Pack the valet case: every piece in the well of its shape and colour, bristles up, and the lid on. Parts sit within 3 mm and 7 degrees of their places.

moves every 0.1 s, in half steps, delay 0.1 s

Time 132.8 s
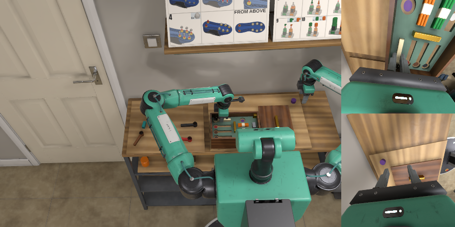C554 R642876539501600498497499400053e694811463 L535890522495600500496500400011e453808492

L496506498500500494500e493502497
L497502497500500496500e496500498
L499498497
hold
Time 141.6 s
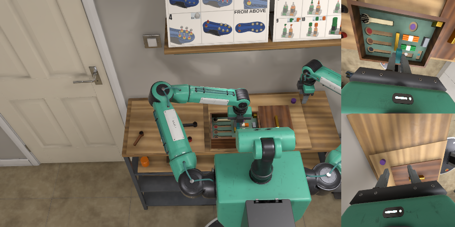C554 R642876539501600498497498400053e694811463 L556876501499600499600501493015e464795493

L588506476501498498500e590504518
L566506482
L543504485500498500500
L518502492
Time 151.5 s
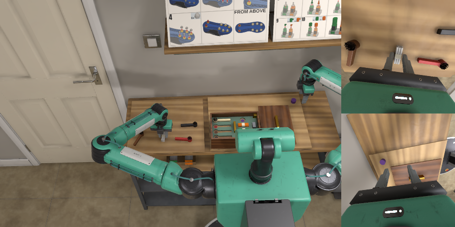C554 R642876539501600498497499400053e694811464 L456905511500600499599500485017e402817442

hold
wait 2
L501476498
L503454497e497484492
L518450494500506500500e502480501
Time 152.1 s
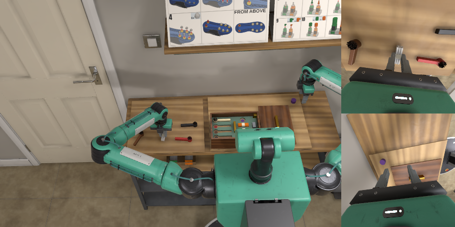C554 R642876539501600498497498400053e694811464 L457901511500600499599500485017e402816442

L534458492500514500500
L558462491500524500500
L581464488500530500500
L591464484500536500500
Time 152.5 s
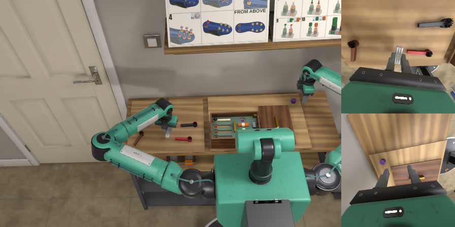C554 R642876539501600498496498400053e694811464 L466892510500600500596500472017e403813444

L596462483500538500500e535468556
L597462484500538500500
L597462486500538500500
L596464483498538499500
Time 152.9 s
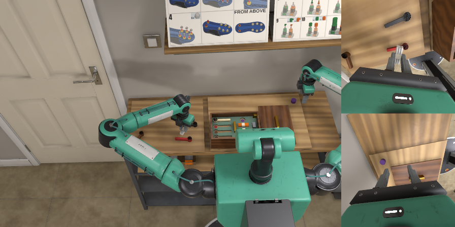C554 R642876539501600498497499400053e694811464 L488884507499600500584501445017e410807455

L596464483498538499500e554468559
L596468483501538498500e564470561
L597472484501538498500e566476560
L598484482500540500500e574484563
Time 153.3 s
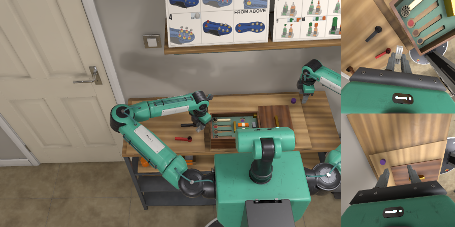C554 R642876539501600498497499400053e694811464 L509877503499600500564500423017e423800469

L602492484500542500500e584486563
L602498484501540498500
L600498483501540498500
L600498483500540500500
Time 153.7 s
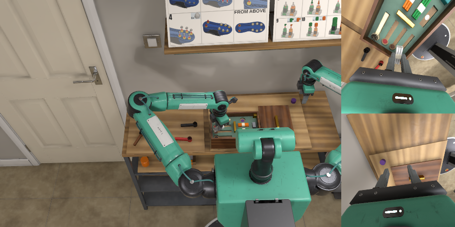C554 R642876539501600498497498400053e694811463 L532876500499600500537500407017e441797482

L600500483500540500500e596500546
L596504483501538498500e592502538
L584506485501534498500e583508530
L561506488501526498500e561510521
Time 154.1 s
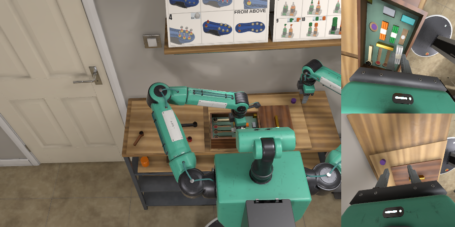C554 R642876539501600498497499400053e694811463 L554876497499600500508500400017e462796493

L540504493501518498500
L518502494
L503500497
hold
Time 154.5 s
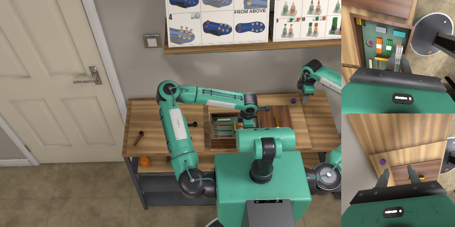C554 R642876539501600498497499400053e694811464 L562877495500600500496500400017e472798496

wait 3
L496498498
L494498498
hold
hold
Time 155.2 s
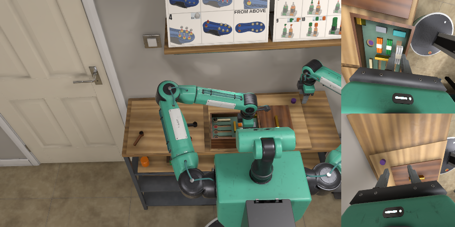C554 R642876539501600498497498400053e694811463 L562877495500600500496500400017e471798496

hold
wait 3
L498524499
L500546500
L501542498500502489500
